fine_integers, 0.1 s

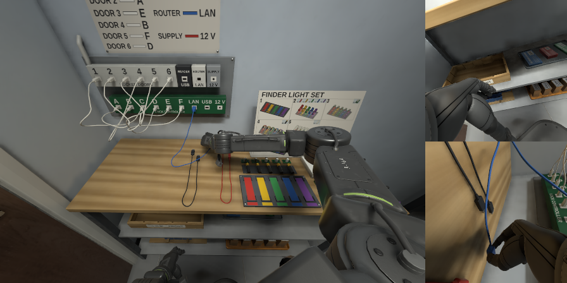R 615 -248 858, 48 -52 -71, 73 68 0, 4, tips 13 27 104, 13 50 105, 6 37 54, -8 33 49, -18 33 44. L 265 17 661, -23 -32 -92, -97 13 20, 81, tips 13 10 103, 18 -89 104, 3 -90 105, -11 -90 102, -24 -88 86. Base. Head -24 40. Camera 130 -36 1325, 70 -31 -64, -41 -91 0
61535,-24760,85796,9535,21942,-3958,369,1254,2739,10406,1311,5032,10496,585,3703,5398,-826,3303,4914,-1780,3289,4425,26479,1652,66110,18406,-20308,1119,8060,1266,1029,10332,1774,-8901,10426,333,-8950,10525,-1054,-9013,10209,-2366,-8786,8575,0,0,0,-4203,6985

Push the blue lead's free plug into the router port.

61033,-24415,89079,7646,22542,-3183,0,1353,3736,10106,1484,4162,10175,585,3804,5212,-840,3324,4883,-1781,3390,4330,26478,1655,66112,18397,-20301,1133,8060,1262,1028,10332,1776,-8898,10428,330,-8947,10526,-1057,-9014,10208,-2367,-8784,8576,4,0,-2,-4190,6989
